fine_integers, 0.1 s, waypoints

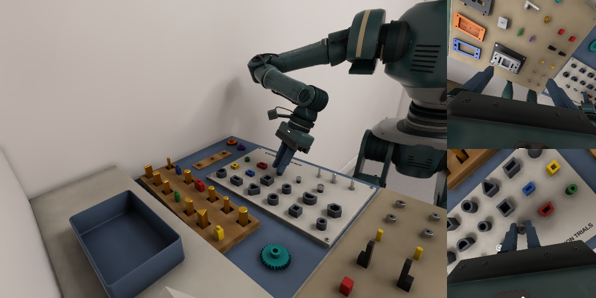R 365 -350 40, 34 -29 -89, -65 -76 0, 18. L 524 98 271, 0 0 -100, 0 -100 0, 110. Base. Camera 959 -111 420, -72 -53 -44, -56 83 -8
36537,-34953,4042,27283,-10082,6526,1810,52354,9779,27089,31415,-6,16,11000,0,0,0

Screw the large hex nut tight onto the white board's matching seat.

36644,-35032,4042,26958,-10679,6438,2910,52339,9797,27058,31414,0,13,11000,9,15,4
